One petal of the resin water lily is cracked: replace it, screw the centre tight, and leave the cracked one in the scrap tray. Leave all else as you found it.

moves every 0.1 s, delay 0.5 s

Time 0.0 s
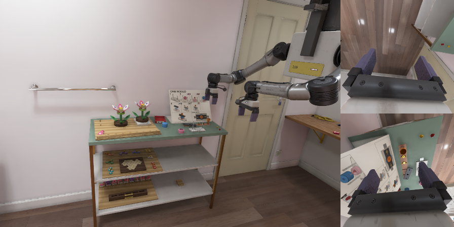C519 R586595613500600500533500406094e649550665 L621590519500600500467500594094e665531451

hold
R499499499500499500500
R498497495500494500500
R495492487500485500500
R492487479500475500500e502498501
R490483471500466501500e502499500
R490481464500460501500e502499500
R492479458500455500500e503497501
R494478455500452500500e502496502
R498478455499452500500e503496502
R502480458500454499500e503496502
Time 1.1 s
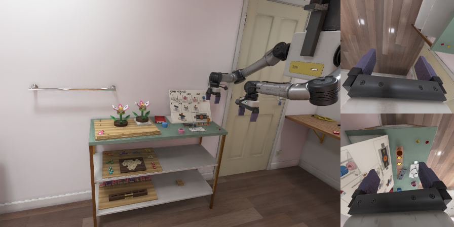C519 R590590608500600500556500417094e649549666 L621590519500600500467500594094e665531451

R504483463500460499500e502497501
R504486470500467500500e502498500
R504490478499477500500
R503495488499487499500
R502498496500495499500
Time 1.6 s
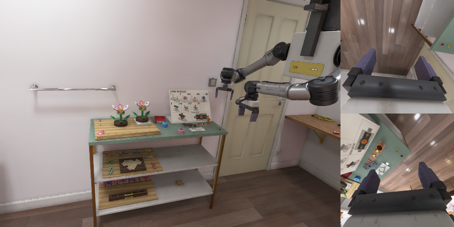C519 R609579597500600499599500485094e649547667 L621590519500600500467500594094e665531451

hold
hold
L500499501500502500460
L500498502500510500460
L500497504500520500460
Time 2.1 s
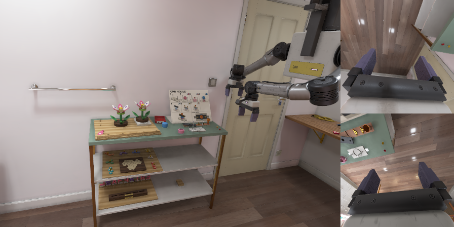C519 R621574593500600500596500530094e648546668 L621590519500600500467500594094e665531451

L500496505500533500500
L500495504500542500460
L500495504500547500460e497484507
L501495504500548500466e497484507
L500494505501549500500e498485507
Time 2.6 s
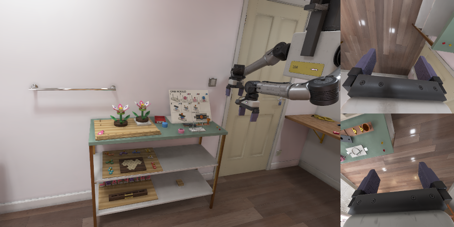C519 R621574593500600500595500530094e648546668 L621590519500600500476500597094e664530451

L500494505500549499500e498486506
L500493505500549499500e499486507
L500493506500548500500e500486507
L501493506500548500500
L500492505500549500500
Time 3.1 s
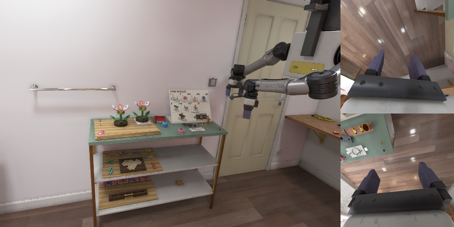C519 R621574593500600500595500530094e648546668 L619588519500600500551500586050e661523452

L500493504500549500500
L500494505500549500500
L501496504500549500500e500488505
L501496503500548500500e500487505
L501497503500548500500e500491503
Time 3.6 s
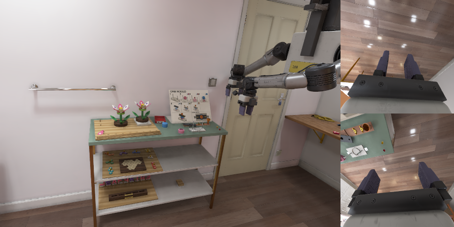C519 R621574593500600500595500530094e648546668 L617584520500600500599500516039e658516453

L500497503500547499500
L500497502500539499500
L500497502501529500500
L501498502500516500500
L501499501500505500500
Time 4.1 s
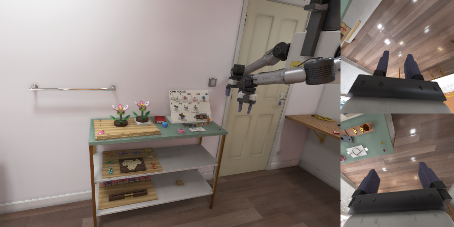C519 R621574593500600500596500530094e648546668 L616581520500600499576500435039e655511454

hold
hold
hold
hold
L501501501
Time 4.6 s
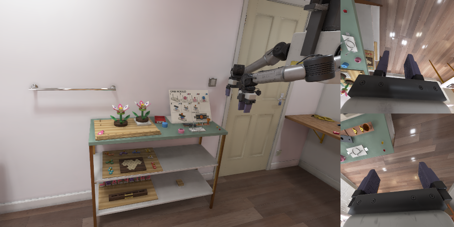C519 R621574593500600500596500530094e648546668 L615580521500600500533500405039e655509454

hold
hold
L501500501
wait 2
B501500499
B503500498
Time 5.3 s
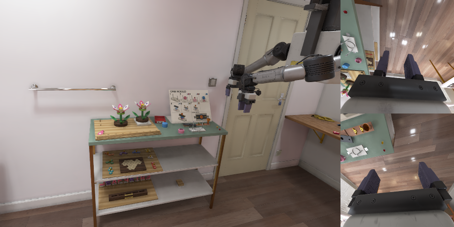C519 R621574593500600500596500530094e648546668 L615580521500600500533500406039e655509454

B505500496
B506500496
B499500501
hold
hold
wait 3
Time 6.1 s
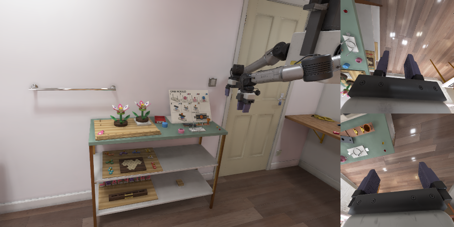C519 R620574593500600500596500529094e648546668 L613581521500600500532500405039e653509454

hold
hold
hold
hold
R501500501
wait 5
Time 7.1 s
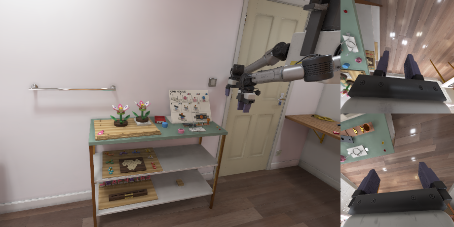C519 R621574593500600500596500529094e648546668 L614580521500600500533500406039e654509454

hold
hold
hold
B498500501
B497500502
R501499500 B500500500
L500499500
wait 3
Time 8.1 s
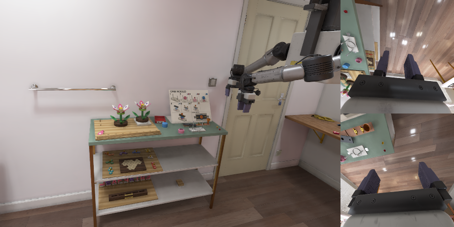C519 R621574593500600500596500529094e648546668 L615580521500600500533500406039e655509454

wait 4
R500500501
R494499501501500504500
R481497502503500512500
R467493504504500521500
R459488505506499526500
R460484505507498527500
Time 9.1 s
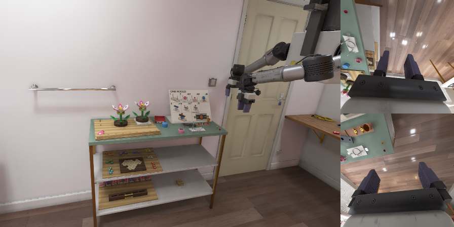C519 R621574593500600500596500529094e648546668 L614580521500600500533500406039e654509454

R468484504506498523500
R481489503503499514500
R493495501501500506500
hold
R500500500
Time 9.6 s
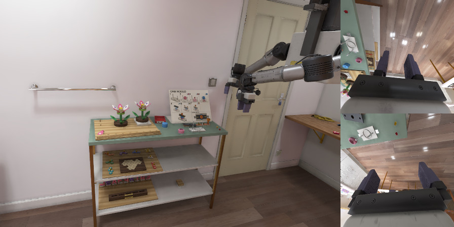C519 R613570580479594472592528526094e650549666 L614580521500600500533500406039e654509454

hold
hold
Re496513490
Re491526479
R500501499500500500500e487532473
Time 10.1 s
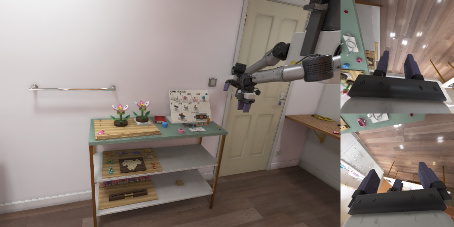C519 R610567576472588463589538523094e651551666 L614580521500600500533500406039e654509454

Re485531472
Re482529471
Re480528470
Re478526469
Re482520476
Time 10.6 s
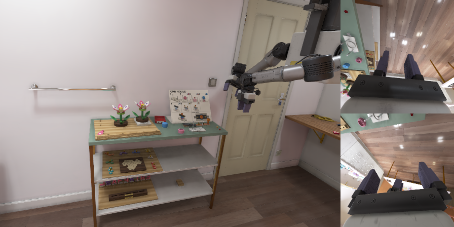C519 R610567575472588462589538524094e656559660 L614580521500600500533500406039e654509454

hold
hold
hold
hold
B501500499
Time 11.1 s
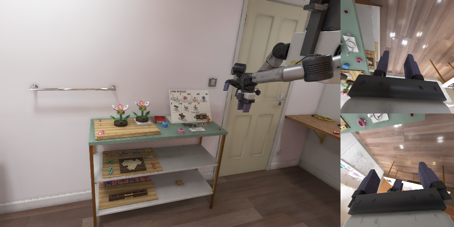C519 R610567576472588462589538524094e665572645 L614580521500600500533500406039e654509454

B505500494
B513500484
B524500472
B534501461
B542502451
B550503442
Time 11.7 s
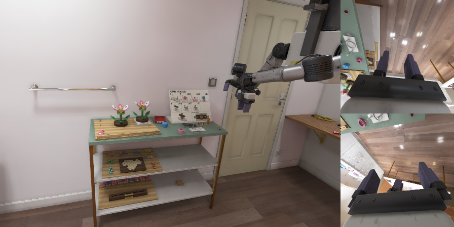C519 R610567576472588463589538523094e665573645 L614580521500600500533500406039e653509454

B557506435
B562510429
B566514424
B568518422
B569522421
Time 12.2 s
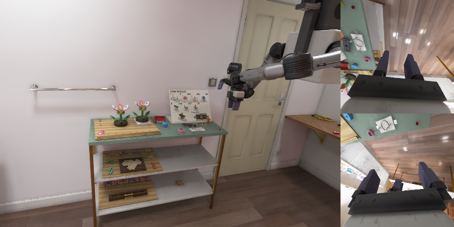C519 R599567585467588466592538512094e662573647 L595580531500600500520500402039e622509460

B566525422
B562528423
B557530427
B551530433
B543529441
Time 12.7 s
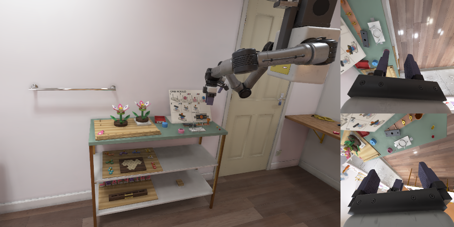C519 R579567602460588476591538487094e656573644 L562580551500600500494500400039e567509475

B535526449
B528522458
B520518468
B513512479
B506505491
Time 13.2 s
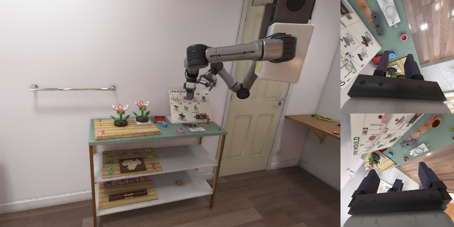C519 R567567615455588487585538464094e653573635 L536580570500600500468500405039e524509494

B504504497
B507507498
B514514495
B520521492
B527527489
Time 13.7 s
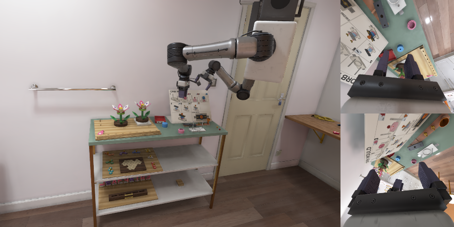C519 R564567619454588493580538454094e652573630 L528580578500600500457500410039e509509503

B532532487
B536538485
B540543483
B543547481
B545550480
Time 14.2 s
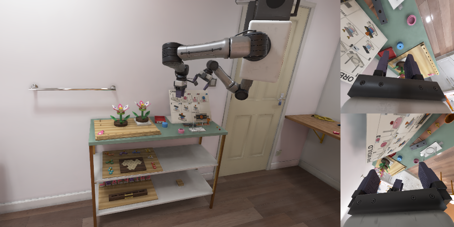C519 R557567618454588494579538452094e643573625 L521580577500600500455500411039e498509502

B546553480
B547555479
B547557478
B546558478
B544558479
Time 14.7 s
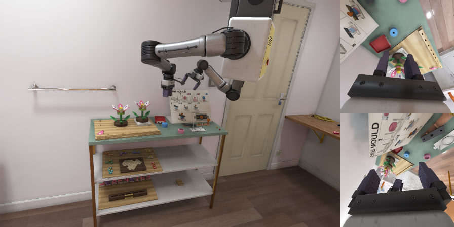C519 R535567612453588497576538448094e621573614 L496580573500600500450500413039e468509499

B542555480
B539553481
B535551482
B531546484
B527541486
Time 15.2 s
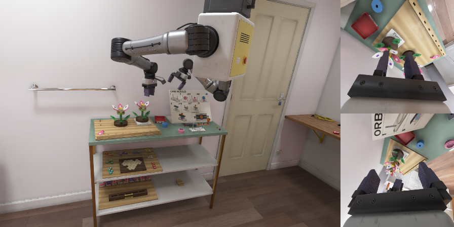C519 R507567604453588500572538442094e593573599 L465580568500600500443500418039e432509496

B523535488
B519529490
B514522492
B509515495
B504508498
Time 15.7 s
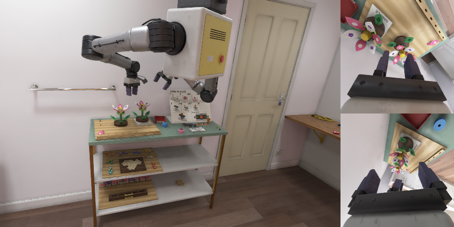C519 R483567597453588503568538437094e570573586 L439580564500600500438500421039e403509494

hold
hold
hold
hold
L499508502
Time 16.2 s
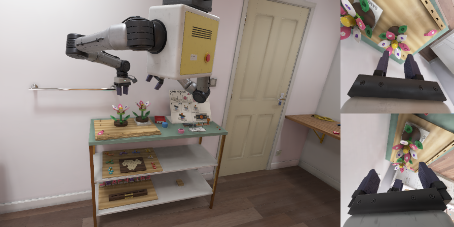C519 R472567593453588505566538435094e560573581 L428580562500600500436500423039e391509493

L498516505
L498525506
L497530508
L497533509
L496531508
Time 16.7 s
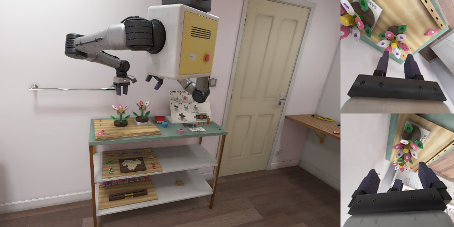C519 R473567593454588505566538435094e560573581 L428580562500600500436500423039e391510493

L497524507
L498517505
L499509503
hold
hold
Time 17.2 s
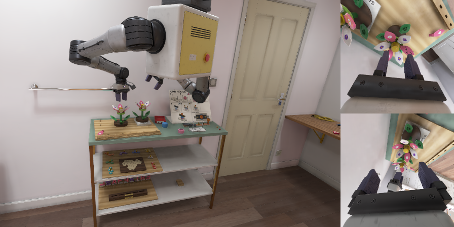C519 R473567593454588505566538435094e560573581 L426595565500600500436500423039e396519496

hold
L500504500
L500508500
L500512500
L500512500
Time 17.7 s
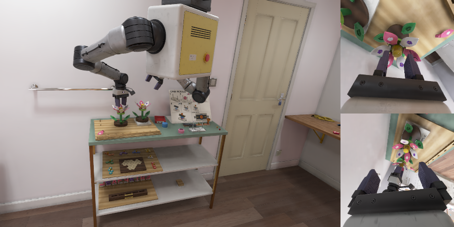C519 R472567593454588505566538435094e560573581 L425601567500600500436500423039e398522497

L500510500
L500508500
L500505500
hold
hold
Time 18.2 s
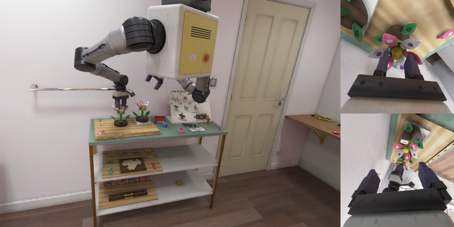C519 R473567593454588505566538435094e560573581 L425605567500600500436500423039e399524497

L500500500500500500461
hold
hold
hold
hold
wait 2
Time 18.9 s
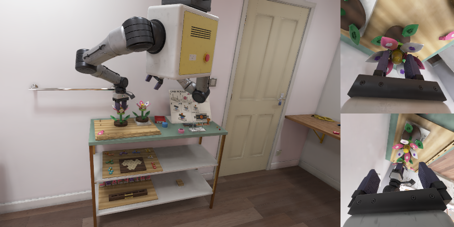C519 R473567593454588505566538435094e560573581 L425607567500600500436500423039e400526498

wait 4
L500502500
L500504500
L500507499e502501502
L501509499500499500500
L501509499500494500500
L501509499500488500500
L501509499500483500500
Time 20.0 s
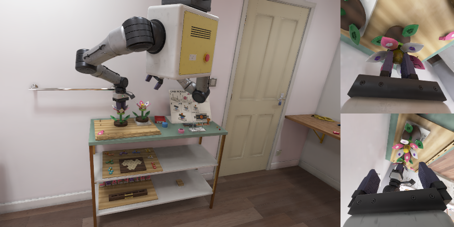C519 R472567593454588505566538435094e560573581 L425607567500600500436500423022e400526498

L501509499500481500500
L501509499500480500500
L500509499500482500500
L500509499500488500500
hold
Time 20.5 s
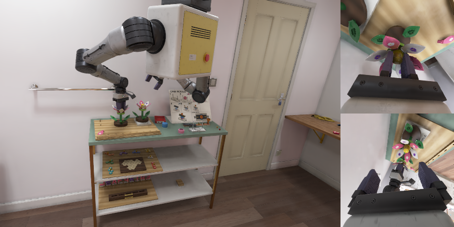C519 R472567593454588505566538435094e560573581 L425607567500600500447500415022e400526498

hold
L500508499500490500500
L500507499500479500500
L500507498500463500500e502507498
L500507498500450500500e502508497
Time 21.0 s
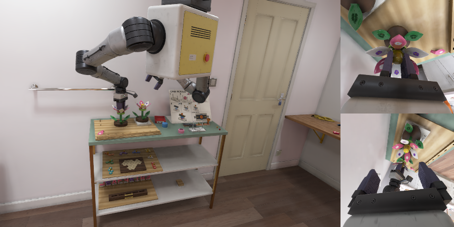C519 R472567593453588505566538435094e560573581 L425607567500600500469500405022e400527497

L500507498500442500500
L500507498500441500500
L500506498500441500500
L500506498500441500500e503513495
L500506498499441500500e504512496
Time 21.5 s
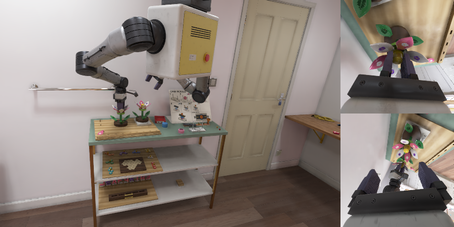C519 R472567593453588505566538435094e560573581 L425607567500600500516500401022e400529496

L500506498500441500500e504513494
L500506498500441500500e504514493
L500506498500441500500e505515493
L500506498499441500500e506515493
L501506498499441500500e506515493
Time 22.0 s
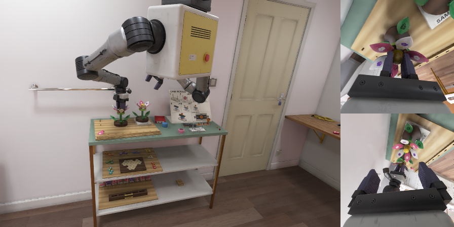C519 R472567593454588505566538435094e560573581 L425607568500600500593500464022e401534494

L501506498500441500500e507516493
L501506498500441500500e507516493
L501506498500441500500e508516493
L501506498500441499500e509516493
L501506498500441499500e510516493
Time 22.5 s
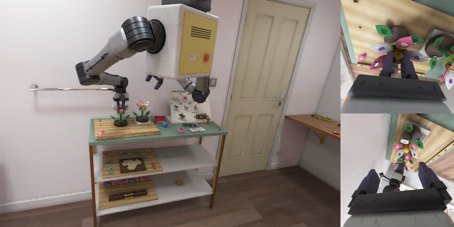C519 R472567593454588505566538435094e560573581 L425607567500600500578500562022e404540491

L501506498500441500500e511517493
L501505498500441500500e511517494
L501504499500442500500e512516494
L501504499500449500500e512515495
L501503499500458500500e510512496
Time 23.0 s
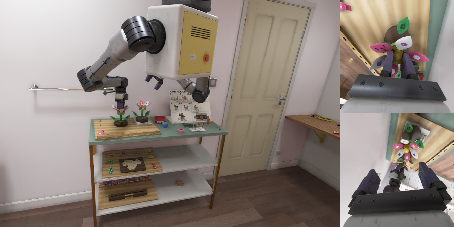C519 R472567593453588505566538435094e560573581 L425607567500600500486500599022e408547488

L501503499500475500500
L500503499500490500500
hold
hold
L500501499500500500510
